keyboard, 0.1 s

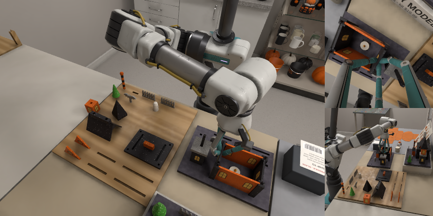R 193 542 311, 2 100 0, -91 2 42, 1, tips 0 -10 199, 4 3 199, -5 3 199. Base. Camera 651, 1 74 68, 100 -1 0

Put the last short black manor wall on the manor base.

> f2 z7
